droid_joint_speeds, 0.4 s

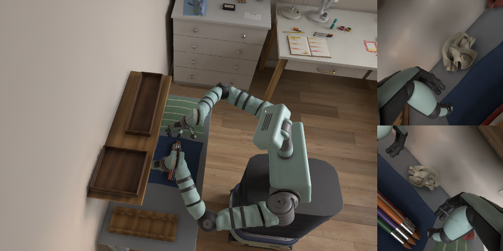R joints 96 54 -52 104 90 -112 102, 638 -117 884, 4 -1 -100, 100 -2 4, 27, tips 13 20 104, 18 59 105, 4 59 105. L joints 90 35 -39 84 75 -112 86, 699 77 854, 3 0 -100, -100 2 -3, 28, tips 12 -19 104, 18 -60 105, 3 -60 105. Torso joints 84. Base. Camera 523 629 2111, 3 -55 -83, -99 -12 4

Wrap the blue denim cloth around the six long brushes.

[-0.08, -0.28, -0.01, -0.53, -0.39, 0.35, -0.43, 0.65, 0.000, -0.014, 0.001, 0.000, 0.011, 0.002, 0.000, 0.004, 0.004, -0.05, -0.03, -0.03, -0.01, -0.17, 0.14, -0.05, 0.65, 0.000, 0.000, 0.000, 0.000, 0.000, 0.000, 0.000, 0.000, 0.000, 0.000, 0.000, 0.000, 0.000]
